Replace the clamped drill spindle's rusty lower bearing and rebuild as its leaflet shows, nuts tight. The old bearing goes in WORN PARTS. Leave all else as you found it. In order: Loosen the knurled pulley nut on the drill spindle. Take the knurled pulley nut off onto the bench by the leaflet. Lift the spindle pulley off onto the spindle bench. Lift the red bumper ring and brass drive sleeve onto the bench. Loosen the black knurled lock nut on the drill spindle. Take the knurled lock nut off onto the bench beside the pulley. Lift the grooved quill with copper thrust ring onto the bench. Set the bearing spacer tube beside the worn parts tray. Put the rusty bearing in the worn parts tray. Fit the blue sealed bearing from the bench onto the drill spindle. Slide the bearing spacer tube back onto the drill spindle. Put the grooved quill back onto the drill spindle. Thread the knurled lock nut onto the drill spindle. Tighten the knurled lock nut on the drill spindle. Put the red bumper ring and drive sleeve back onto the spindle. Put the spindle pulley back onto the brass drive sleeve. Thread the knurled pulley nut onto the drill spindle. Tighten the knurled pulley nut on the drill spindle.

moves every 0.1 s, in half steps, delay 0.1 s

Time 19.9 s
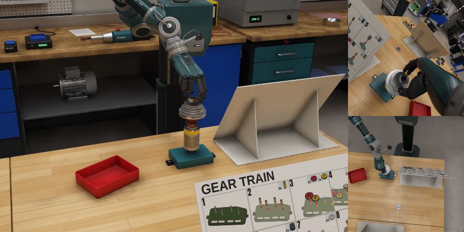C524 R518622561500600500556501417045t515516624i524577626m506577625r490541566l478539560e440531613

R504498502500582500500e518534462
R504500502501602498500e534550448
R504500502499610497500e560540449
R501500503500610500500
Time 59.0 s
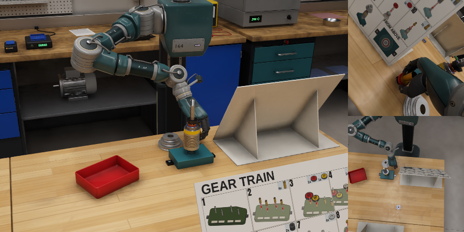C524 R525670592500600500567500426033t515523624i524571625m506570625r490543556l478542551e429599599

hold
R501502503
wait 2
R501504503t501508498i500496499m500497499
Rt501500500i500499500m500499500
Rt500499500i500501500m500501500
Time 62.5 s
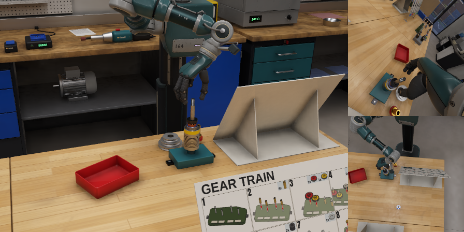C524 R519625561500600500407500462049t515515624i524579625m506579625r490540566l479539560e466550594

R499570502500570500500e548538488
R500554504500550500500e534534490
R502540505500526500500
R503524504
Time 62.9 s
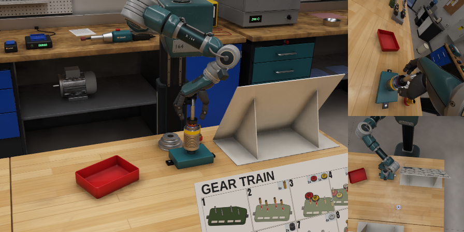C524 R519639561500600500400500507049t515515624i524579625m506579625r490540566l479539560e476559591

hold
R501500503
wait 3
Rt500503500i500497500m500497500
Rt500509500i500492500m500492500
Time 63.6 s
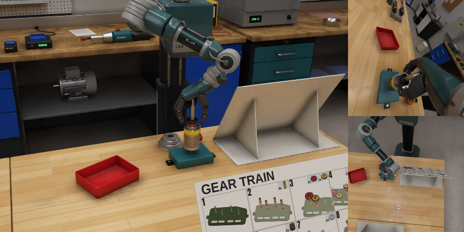C524 R519641561500600500400500508049t515515624i524579625m506579625r490540566l479539560e476561591

Rt500512500i500488500m500488500
Rt500511500i500488500m500488500
Rt500504500i500492500
Rt501509498i499497499m500498499r500500499l500500499
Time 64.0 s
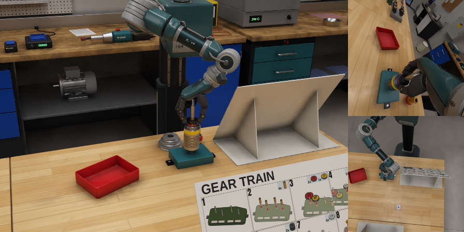C524 R519641561500600500400500508031t515523625i524569626m506569626r490540566l479539560e476561591

Rt502524492i498491496m500492495r500500497l500500497
Rt504537485i498485494m499486492
Rr500500497
R501498503500490500500t504536485i498481494m499482493r500500497l501501498
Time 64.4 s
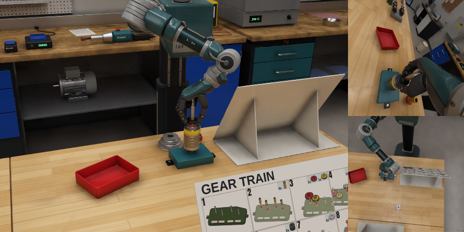C524 R519641561500600500400500508028t515526624i524568625m506568624r490540564l479539557e477561591

R500498504500478500500t504535486l501501498
R500498504500472500500r500500497l501501498
R500498504499472502500t502535485r500500497l500500498
R500498504497470501500
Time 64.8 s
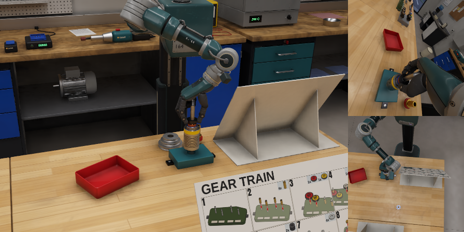C524 R519641561500600501400500492027t519525624i525568625m505567624r490540560l479541555e475560591

R501498503500468500500t498536485i497481494m501485494r500501497l500500498
R501498503500466500500
R499498502499464502500t494535485l500501498e488484506
R499498502499458502500
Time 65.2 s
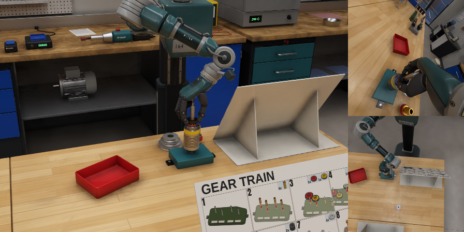C524 R519641562500600500405500469026t523526624i524568625m505565624r490541557l479541553e472558592

R502498501500454500500t491536485r499501499
R500498500500450500500
R502496501500452500500
R501498503499470502500r500501499l500501499
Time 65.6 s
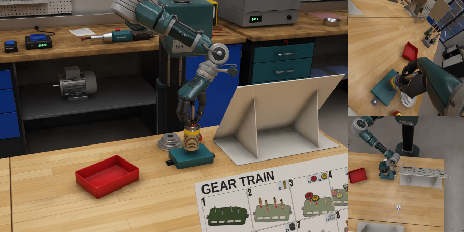C524 R519641561500600500421500438027t515526624i525567625m506568625r490542557l478541552e468555593

hold
R497498505t502535486i496483494m500482492r500501499
hold
Rt503532488i496484495m500483493
Rt502525491i497488496m499487495
